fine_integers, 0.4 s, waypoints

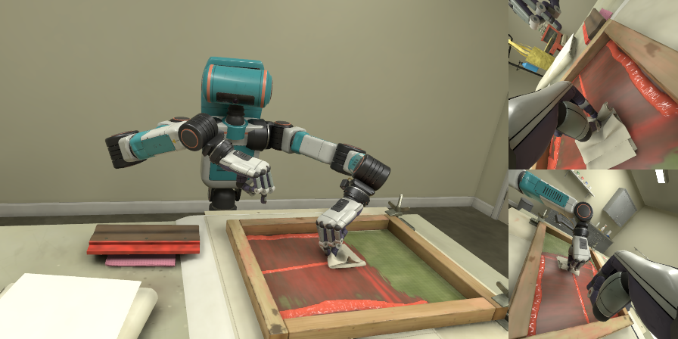R 689 -50 137, 18 30 -94, 49 80 35, 0, tips 21 45 80, 18 50 119, 6 37 87, -9 31 78, -20 32 71. L 741 124 19, 21 5 -98, -19 98 1, 0, tips 13 -39 122, 17 -54 121, 6 -35 82, -8 -28 68, -16 -30 60. Camera 1465 -305 504, -90 26 -34, 25 96 10
68855,-5004,13652,8218,28882,5277,0,2136,4493,7981,1773,4950,11918,599,3660,8721,-864,3134,7842,-1976,3238,7110,74076,12426,1942,-2764,29143,388,0,1320,-3943,12194,1691,-5446,12061,629,-3499,8165,-770,-2812,6827,-1628,-2990,5953

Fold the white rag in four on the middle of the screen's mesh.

68954,-5149,13603,8250,28874,5271,0,2132,4535,8008,1729,4941,11909,643,3630,8735,-860,3129,7827,-1974,3244,7109,74174,12331,1524,-2726,29188,415,0,1737,-5737,11443,2033,-3735,11364,722,-3370,7511,-863,-2814,6302,-1667,-3134,5732
